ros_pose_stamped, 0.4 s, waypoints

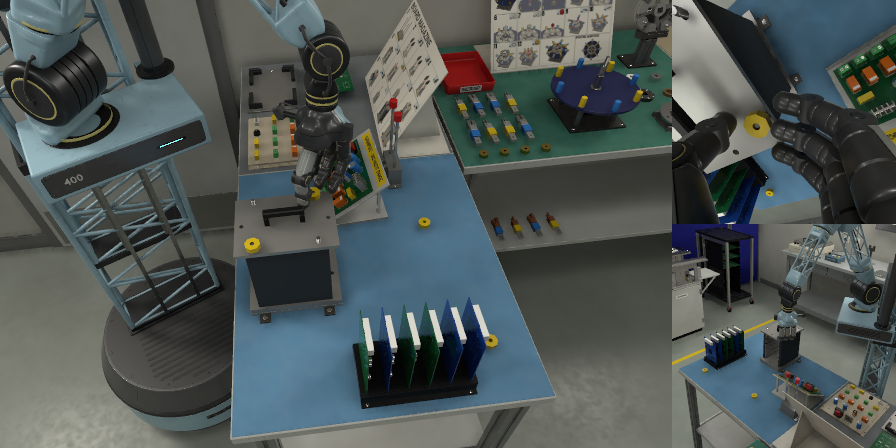R 418 370 228, 7 -14 -99, -49 86 -15, 37, tips 0 -64 176, 30 -2 169, 0 -4 169, -30 -2 169. Base. Camera 1076 29 928, -58 33 -75, 53 85 -4
pose: {position: {x: 0.4177, y: 0.3704, z: 0.2283}, orientation: {x: -0.257, y: 0.963, z: -0.075, w: 0.017}}
gripper: {position: 0.0370}
thumb: {thumb_x: 0.0000, thumb_y: -0.0643, thumb_z: 0.1762}
index: {index_x: 0.0303, index_y: -0.0020, index_z: 0.1690}
middle: {middle_x: 0.0000, middle_y: -0.0040, middle_z: 0.1687}
ring: {ring_x: -0.0303, ring_y: -0.0024, ring_z: 0.1687}
base: {forward: 0.0000, left: 0.0000, turn_left: 0.000}

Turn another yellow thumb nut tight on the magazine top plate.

pose: {position: {x: 0.4114, y: 0.3644, z: 0.2276}, orientation: {x: -0.397, y: 0.914, z: -0.076, w: 0.028}}
gripper: {position: 0.0367}
thumb: {thumb_x: 0.0000, thumb_y: -0.0648, thumb_z: 0.1761}
index: {index_x: 0.0303, index_y: -0.0021, index_z: 0.1691}
middle: {middle_x: 0.0000, middle_y: -0.0039, middle_z: 0.1684}
ring: {ring_x: -0.0303, ring_y: -0.0024, ring_z: 0.1694}
